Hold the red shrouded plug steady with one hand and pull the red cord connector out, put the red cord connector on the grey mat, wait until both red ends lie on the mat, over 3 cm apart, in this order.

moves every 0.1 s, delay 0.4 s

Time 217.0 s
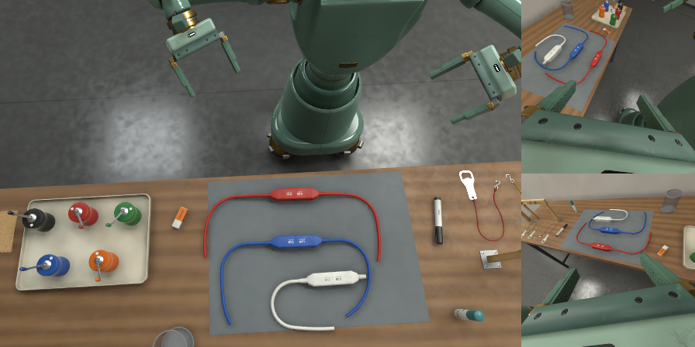C571 R475683369544559432415505448110e437701456 L605681360423560481477500597110e693692405

hold
R500503500e501506495 L500503500
R500511499e502518490 L500511499e503508499
R500519499e503529487 L500519498e505515498
R500522499e503533487 L500522499e505519496
R500518500e503529487 L500518501e504518496
R500511502e502521490 L500511503e503512498
R500503503e501510495 L500502503
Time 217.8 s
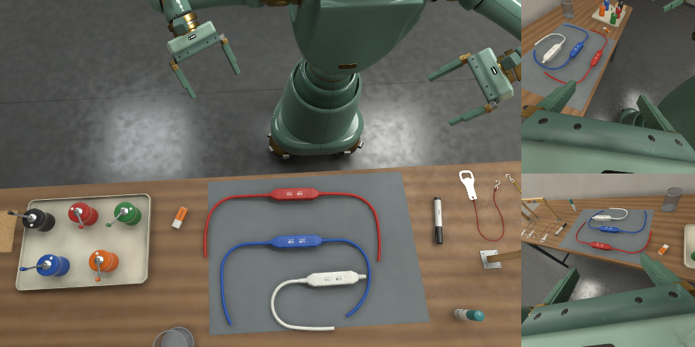C571 R475686369544559432414505448110e438704455 L605684359422560481477500597110e694693405

Re501502497
hold
hold
hold
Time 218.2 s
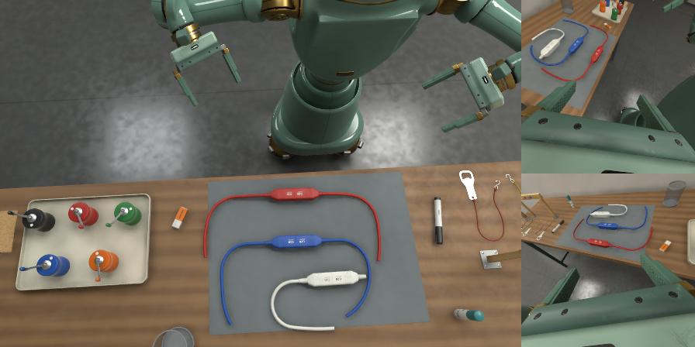C571 R475693369544558432415505448110e439717450 L605691359423560481477500597110e696701403

R504502497500498501500 L495502497
R508505492501495502490 L487505493500501499490
R515510482502490503500 L475511487500502497500
R521515474502486505491 L466515481501503496493
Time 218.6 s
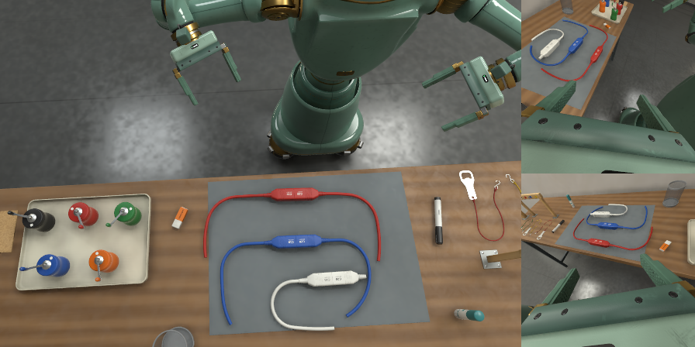C571 R475693369544559432415505448110e439717449 L605691360423560481477500597110e696700403

R524517471502483506500 L462517478501503496500
R525517472502483506493 L461519478500503496493
R524517472501483505500 L461519479500503495500
R524519473501483505492 L461520479500503495493
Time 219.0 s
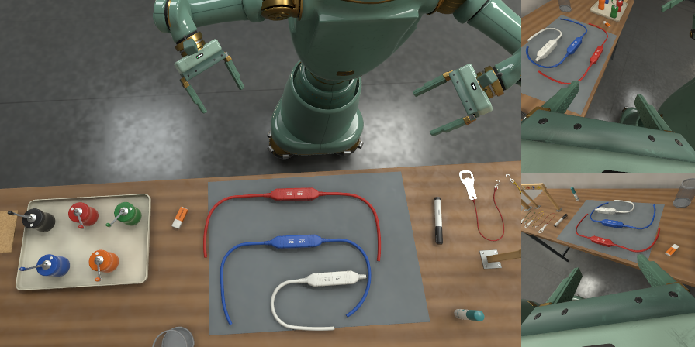C571 R480696364549561438420503440094e438714447 L597694356424563483479501598093e692701398

R523520473502483505500 L462520479500503496500
R523520473502483506493 L463521479500503496493
R522520473501483506500 L463522479500503496500
R522522473501483505493e518460457 L463523479500503496493
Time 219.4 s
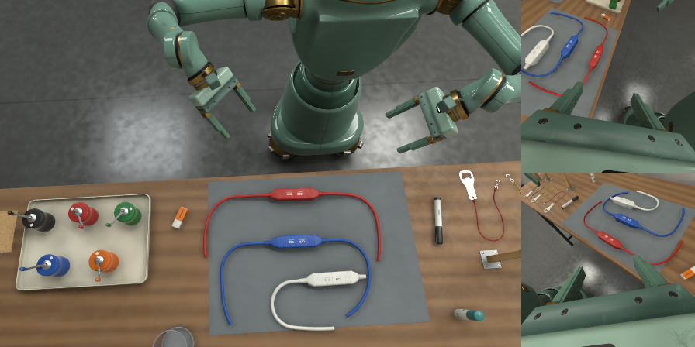C571 R490704352558568454438499421079e435700438 L581702346427568488484500599079e678700386

R521523474502484505500 L464525480500503496500
R522524474502483506500 L464526480500503496500
R521524475501483506500 L466526481500503496500
R521525476501483505500 L467527481499503496500
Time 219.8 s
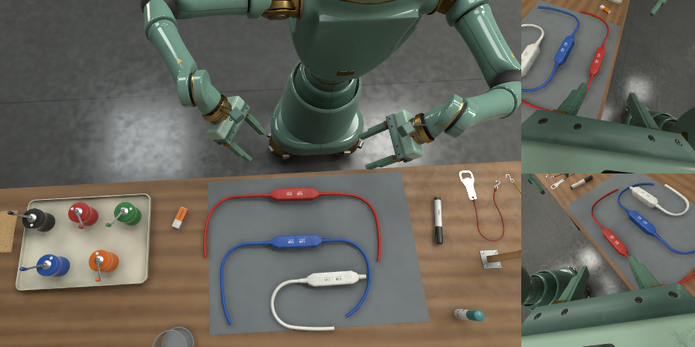C571 R499711342561573470457498410072e438679424 L567710338431572492489500599072e662700378

R518525480501485504500 L470526483499502496500
R516522483501487504500 L475523486500502497500
R511515489500491503500 L483517491500501498500
R507509493500494502500 L490511495499500498500
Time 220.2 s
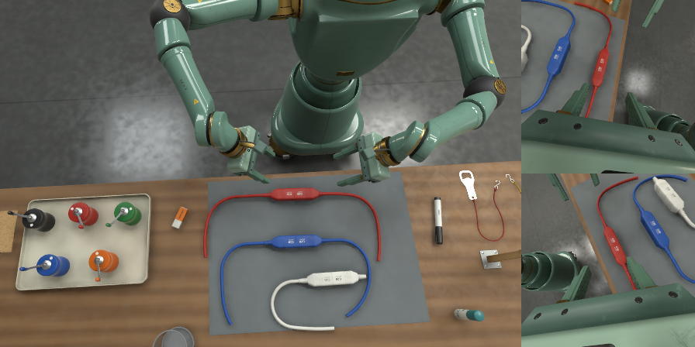C571 R508723329559580490484499401065e449668404 L550723329435576497494499600065e644700373

R503504498 L496504498499500499500
hold
hold
hold
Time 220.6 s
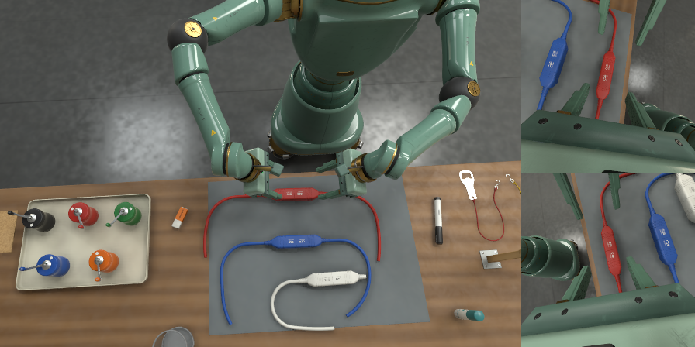C571 R514732323556583501501500400065e460669390 L540732323439579499497499600065e628700372

hold
hold
L500500501
R499498501
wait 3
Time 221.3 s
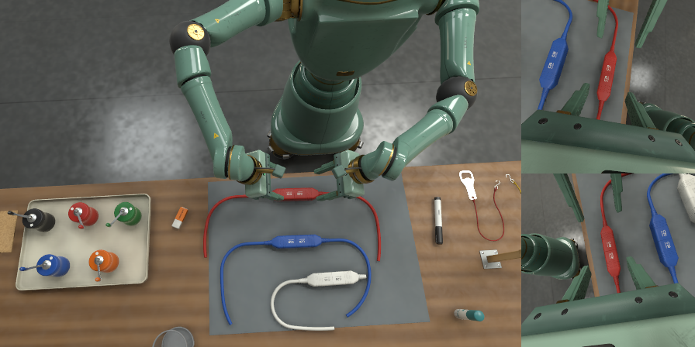C571 R514732322556583501502500400065e461669388 L540732323439579498497500600065e626700372

R503509498500500500493 L493506499500500500493
R506520497500500500484 L486515497500500500484
R508529496 L483525497
R509533497 L484530498
R509532499 L487530499
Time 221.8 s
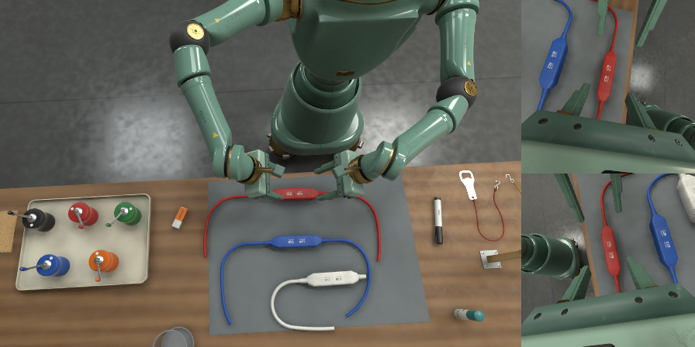C571 R514732323556583501502500400065e461669388 L540732323439579498497500600065e626700372

R508526500 L491525500
R505517501 L495517501
R502509501 L498509501
R501503501
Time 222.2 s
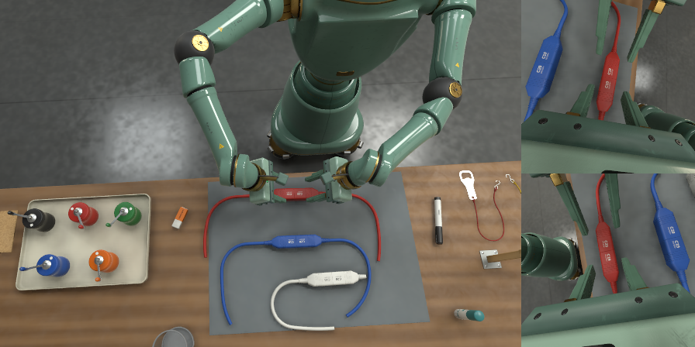C571 R517743321556583502503500400049e464674384 L533742322439579499498499600049e617703374

hold
L500500500
R500499501500500500460 L500500500500500500460
R500499501500500500460 L500499501500501500460
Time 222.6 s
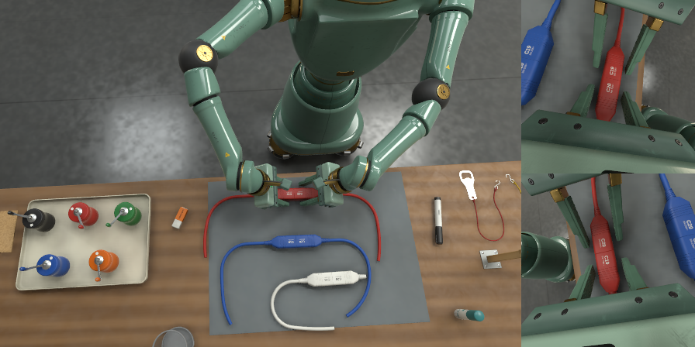C571 R519752321556583502502500400049e465678382 L530750322439579499497500600049e613707376

R500500500500500500460 L501499501500500500460
R500500500499500500490
R500499500499500500490
R500500500500500500490
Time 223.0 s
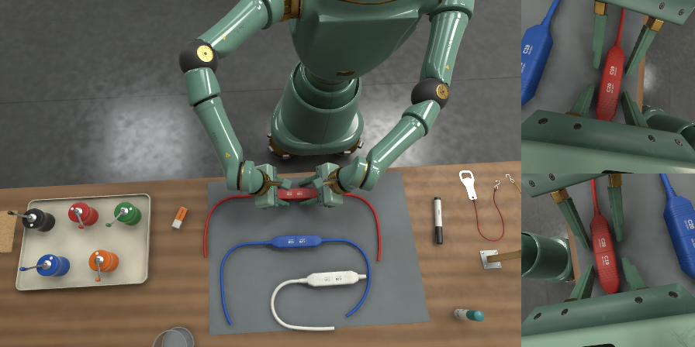C571 R519752321556583502502500400044e465678382 L530750322439579499497500600042e613707376

hold
hold
hold
hold
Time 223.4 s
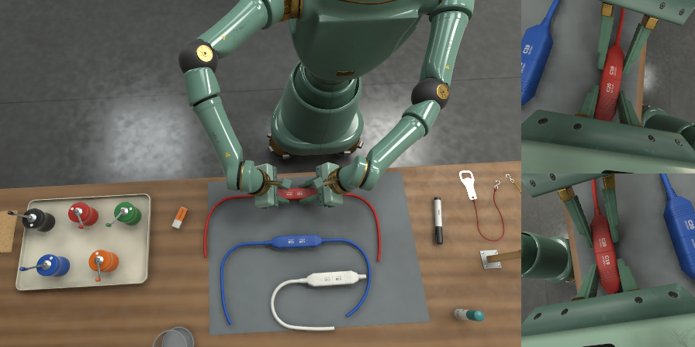C571 R519752321556583501503500400033e465678382 L530750322439579498497500600034e613707376

R497499500 L502499501
R495500500500501500500 L504499501
R494500500499504500500 L506499501500497500500
R492500500499506500500 L507499501500495500500
R492500499500500501500 L507499499500502499500
R493500497500493502500 L507499497500509499500
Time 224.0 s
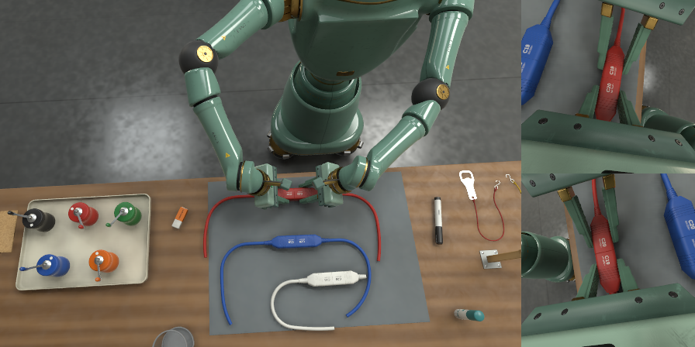C571 R519752321556583502503500400033e465678382 L530750322439579498497500600034e613707376

R493500498500499502500 L507499498500502498500
R493500500499508502500 L507499501500492498500
R494500500499502502500 L507499501500498499500
R494500498499493502500 L506499499500507499500
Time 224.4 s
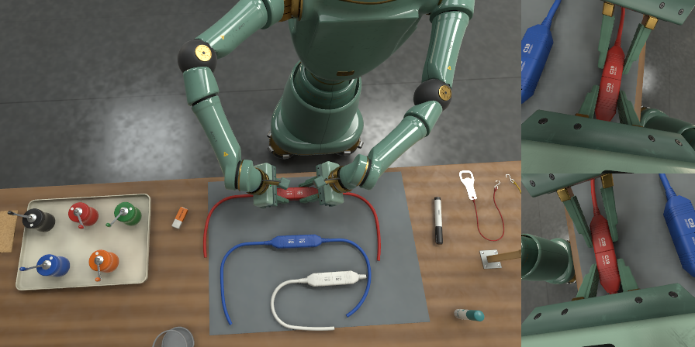C571 R519752321557582502503500400033e464678383 L530750322438578499498500600034e615708376

R494500498500499502500e499503500 L505499498500502499500
R494500501500508501500e490499509 L505499500500493499500
R495500501499503501500e496499503 L505499501500498499500
R495499498499493501500e507502493 L505499499500508498500
